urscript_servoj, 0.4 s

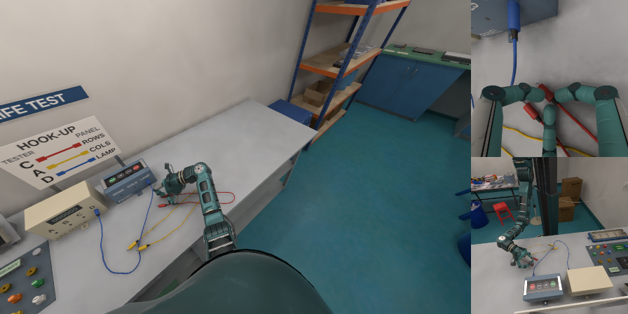R joints -30 28 74 73 -84 104, 409 403 7, -19 54 -82, 28 -77 -57, 18, tips 0 -16 137, 15 9 136, -16 9 136. Torso joints 588. Base. Camera 108 15 682, 66 12 -74, 18 -98 0
servoj([-0.5172, 0.4841, 1.2963, 1.2754, -1.4654, 1.8176])
rq_move(224)
set_thumb([0.000, -0.016, 0.137])
set_index([0.015, 0.009, 0.136])
set_middle([-0.016, 0.009, 0.136])
set_torso([0.588])
set_base([0.000, 0.000, 0.0000])

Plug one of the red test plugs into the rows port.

servoj([-0.5180, 0.4841, 1.2892, 1.2741, -1.4624, 1.8103])
rq_move(240)
set_thumb([0.000, -0.015, 0.137])
set_index([0.013, 0.007, 0.137])
set_middle([-0.011, 0.006, 0.136])
set_base([0.000, 0.000, -0.0002])
